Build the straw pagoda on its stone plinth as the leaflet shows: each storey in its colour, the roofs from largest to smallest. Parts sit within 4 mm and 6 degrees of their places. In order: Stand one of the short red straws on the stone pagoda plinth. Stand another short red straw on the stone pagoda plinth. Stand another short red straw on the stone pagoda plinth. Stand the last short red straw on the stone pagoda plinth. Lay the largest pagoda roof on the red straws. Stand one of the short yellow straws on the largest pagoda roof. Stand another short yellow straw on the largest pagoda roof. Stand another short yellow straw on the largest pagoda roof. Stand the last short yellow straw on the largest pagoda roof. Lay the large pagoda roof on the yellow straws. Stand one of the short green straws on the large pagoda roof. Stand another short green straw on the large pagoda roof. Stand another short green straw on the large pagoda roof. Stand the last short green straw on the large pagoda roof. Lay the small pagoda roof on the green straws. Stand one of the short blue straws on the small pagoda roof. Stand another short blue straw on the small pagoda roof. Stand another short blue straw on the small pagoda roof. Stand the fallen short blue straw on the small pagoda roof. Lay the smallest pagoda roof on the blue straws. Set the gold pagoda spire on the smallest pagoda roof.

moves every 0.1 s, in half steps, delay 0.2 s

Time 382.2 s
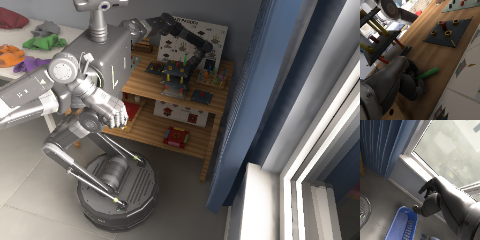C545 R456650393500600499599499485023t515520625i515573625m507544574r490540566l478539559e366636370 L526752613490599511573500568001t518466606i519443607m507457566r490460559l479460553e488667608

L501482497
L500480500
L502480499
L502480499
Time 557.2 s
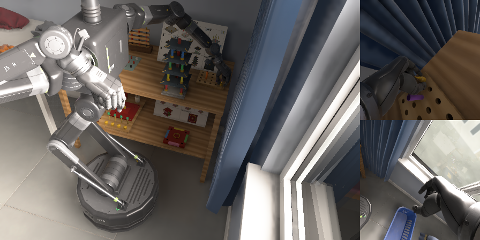C545 R455633394500600500599500485023t515520625i515573625m507544574r490540566l478539559e364615371 L579742580500600500413500550009t515470625i515436626m506457574r490459566l478461559e498647599

Lt500498499i500503499
Lt501493498i501507498m500500498r500500498l501500499
L500496500t501492497i501508497m500500497r500500497l501500497
L500480500t501491498i501508498m500500497
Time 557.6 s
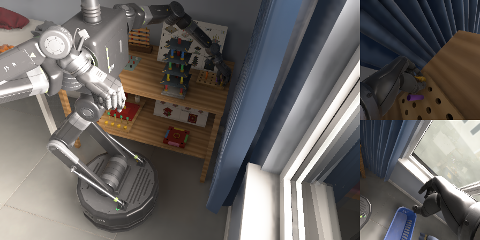C545 R455633394500600500599500485023t515520625i515573625m507544574r490540566l478539559e364615371 L579742580500600500413500550006t515469625i515439626m506457574r490459566l478461559e498647599

L500458500500502500500m500500497r500500497l501500497
L497434499500506500500m500500497r500500497
L492418497500510500500m500500497l500500498
L486410497500514500500m500500497r500500497l500500498
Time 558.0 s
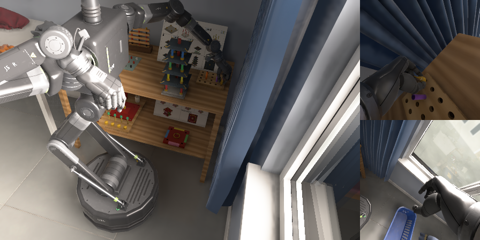C545 R456633394500600500599500485023t515520625i515573625m507544574r490540566l478539559e364615371 L579736580500600500414500551005t515468625i515440626m506456571r490460562l479461556e497644601

L479410495501516502500
L472412494501518502500m500500497r500499498l500499498
L467414493499518503500
L463416493498518501500
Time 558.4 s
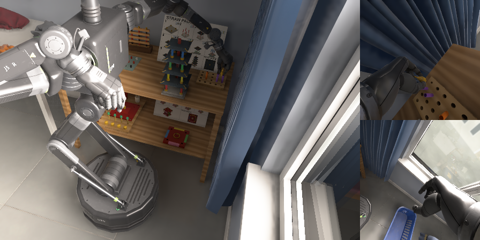C545 R455633394500600500599500485023t515520625i515573625m507544574r490540566l478539559e364615371 L575718579500600500420500559005t515468625i515440626m506456568r490460559l479461554e491634606

L460416491500520500500m500499498r499499499l500499499
L456416491500522500500
L453418490501522502500
L451422489499522503500
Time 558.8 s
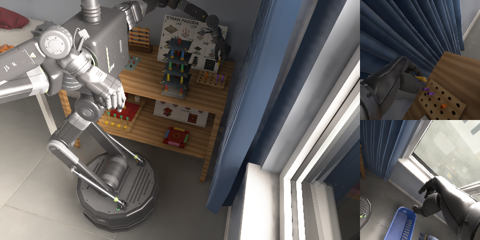C545 R455633394500600500599500485023t515520625i515573625m507544574r490540566l478539559e364615371 L567700578501600500429500570005t515468625i515440626m506455565r490458558l478459552e481630613

L449426489499524503500
L447428490501524502500
L444428489500524500500
L441430486498522501500
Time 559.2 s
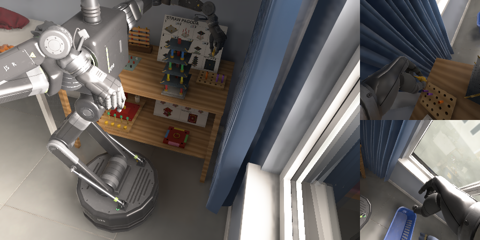C545 R455633394500600500599500485023t515520625i515573625m507544574r490540566l478539559e364615371 L556684576500600500441500581006t515468625i515440626m507455564r490458558l478459552e472631617

L437430487499522503500
L437432485501522502500
L437436485501522502500
L432438485499522503500
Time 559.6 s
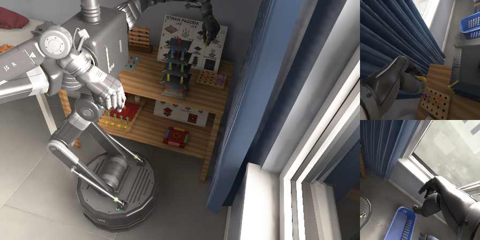C545 R455633394500600500599500485023t515520625i515573625m507544574r490540566l478539559e364615371 L543670574501600500454500589006t515468625i515440626m507455564r490458558l478459552e464634620

L430442486499522503500
L428444484499520503500
L425450483499518503500
L423458484499516503500
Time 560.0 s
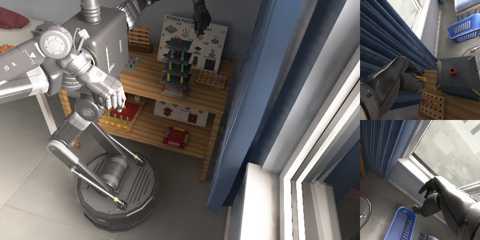C545 R455633394500600500599500485023t515520625i515573625m507544574r490540566l478539559e364615371 L529657571501600500468500595006t515468625i515440626m507455564r490458558l478459552e459636621

L426472485499516503500e475526503
L439496487498512501500
L457516488498510501500
L478524493
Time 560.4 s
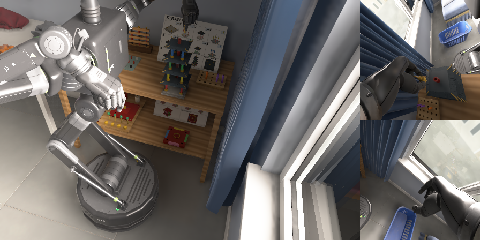C545 R455633394500600500599500485023t515520625i515573625m507544574r490540566l478539559e364615371 L513650569501600500479500598006t515468625i515440626m507455564r490458558l478459552e453640622

L494524496501504502500
L501514497
hold
hold
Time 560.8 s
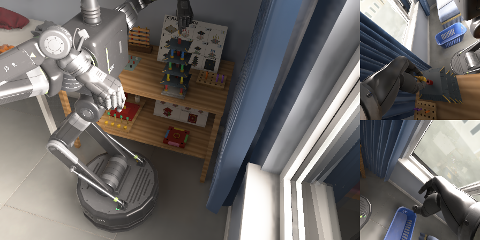C545 R455633394500600500599500485023t515520625i515573625m507544574r490540566l478539559e364615371 L508655568500600500483500599006t515468625i515440626m507455564r490458558l478459552e448644622

L502500499
L503508501496500501500
L504516500
L504518500497500503500
L504516499
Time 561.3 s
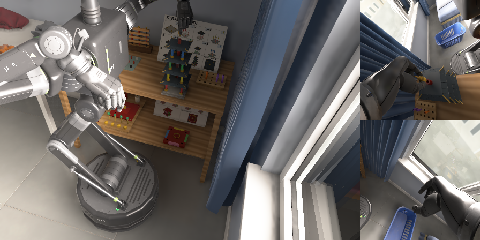C545 R455633394500600500599500485023t515520625i515573625m507544574r490540566l478539559e364615371 L508656568500600499483501599006t515468625i515440626m507455564r490458558l478459552e448644622

L504514499
L501514497e493512498
hold
hold
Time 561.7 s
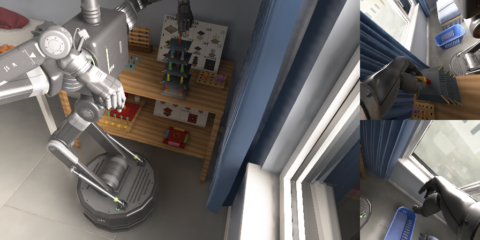C545 R455633394500600500599500485023t515520625i515573625m507544574r490540566l478539559e364615371 L508659568499600498483502599006t515468625i515440626m507455564r490458558l478459552e447644622

hold
hold
L504506499t501494498i501506498
L504512499t500498499i500502499
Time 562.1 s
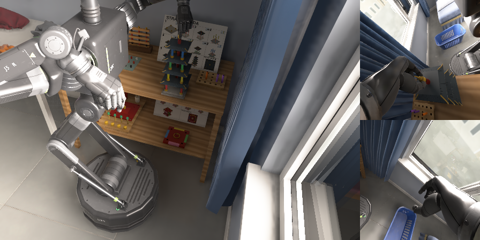C545 R455633394500600500599500485023t515520625i515573625m507544574r490540566l478539559e364615371 L508661568499600498483502599006t515468625i515440626m507455564r490458558l478459552e446646622

L502512499t500501500i500499500
Lt500501500i500499500
Lt500502500i500498500
L502496499t500502500i499498500
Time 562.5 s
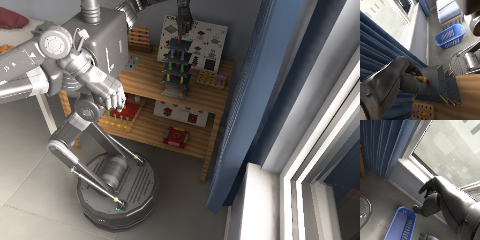C545 R455633394500600500599500485023t515520625i515573625m507544574r490540566l478539559e364615371 L508663568499600498483502599007t515469625i515438626m507455564r490458558l478459552e446646622

L502480499t500505500i499494500m500500502r500500501l500500501
L504462499t500510500i499490500m500501505r500502503
L504440499t500514500i500486500m500500504r501503504l501502505
L506426500t500516500i500484500m500501506r501502504
L522430500t500513500i500487500m500501505r500500502l500500503
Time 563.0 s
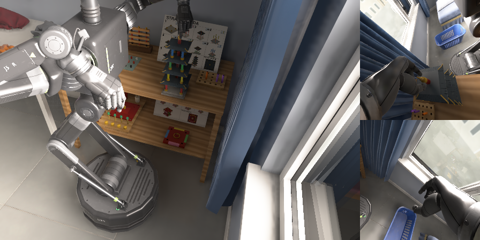C545 R455633394500600500599500485023t515520625i515573625m507544574r490540566l478539559e364615371 L508659568499600498483502599016t515475625i515432626m507456566r490459559l478459553e447645622

L543448505i500492499r500500502l500500503
L571470512m500500502r500500502l500500502
L596488515r500500502
L607506517l500500501
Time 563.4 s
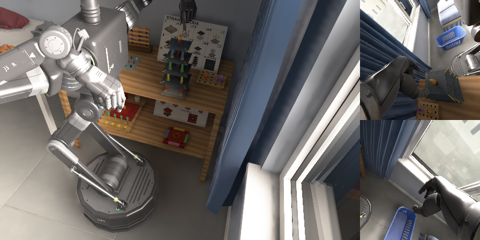C545 R455633394500600500599500485023t515520625i515573625m507544574r490540566l478539559e364615371 L512646569499600498483502599040t515491625i515416626m507457573r490460563l478460557e455639622

L607516517r500499501
L592520517r500499501
L575520512e538474481
L553516510e525480488
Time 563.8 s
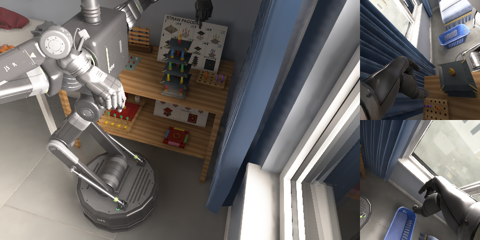C545 R456633394500600500599500485023t515520625i515573625m507544574r490540566l478539559e364615371 L533645572498600497483502599042t515492625i515414625m507457574r490460565l478461559e468630619

L534510506
L516508503
L508502499
hold
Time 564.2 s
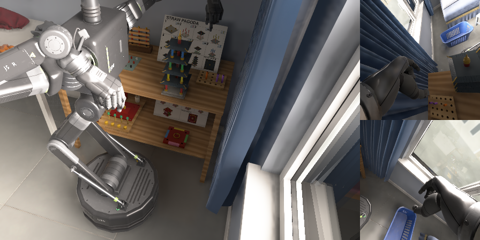C545 R455633394500600500599500485023t515520625i515573625m507544574r490540566l478539559e363615372 L544649575498600497483502599042t515492625i515414625m507457574r490460566l478461559e475626616

hold
hold
hold
hold
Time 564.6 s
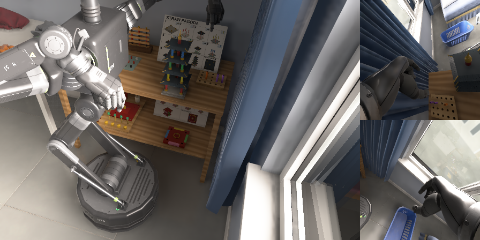C545 R455633394500600500599500485023t515520625i515573625m507544574r490540566l478539559e364615371 L545649575499600498483502599042t515492625i515414625m507457574r490460566l478461559e475625616

hold
hold
hold
hold
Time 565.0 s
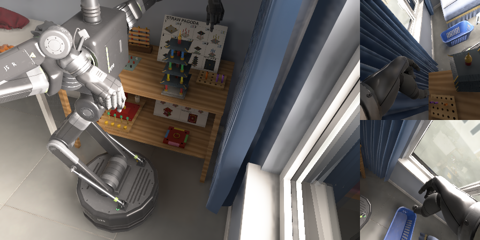C545 R455633394500600500599500485023t515520625i515573625m507544574r490540566l478539559e364615371 L545649575499600498483502599042t515492625i515414625m507457574r490460566l478461559e475625616

done
